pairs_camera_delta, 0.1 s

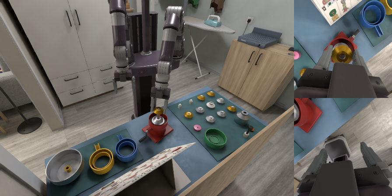R -131 -45 882, 2 85 52, -100 6 -6, 94. L 61 65 791, -10 95 28, -96 -17 23, 57. Base. Camera 740, -1 -77 -64

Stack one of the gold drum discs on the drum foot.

R: position x=+0 y=+0 z=+0 | L: position x=+1 y=+29 z=+24 rotation rx=-0.1 ry=+0.0 rz=+0.1 grip=-4 | base forward=+0 left=+0 turn_left=+0.0
